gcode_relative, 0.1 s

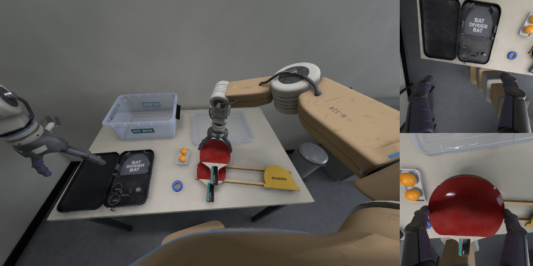R 446 -198 902, -9 5 -99, -35 -94 -1, 126, tips 0 -78 144, 0 77 145. L 380 296 1083, 0 1 -100, 0 -100 -1, 126, tips 0 75 146, 0 -74 147. Base. Head -15 48. Camera 93 -25 1456, 65 -17 -74, -26 -97 0

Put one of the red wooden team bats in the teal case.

T1 G91 G1 X0.4 Y0.4 Z-0.1 A0.0 B0.0 C0.0 S123.5
T2 G91 G1 X0.5 Y0.5 Z-0.3
M100 (base) 4.1 17.0 0.5
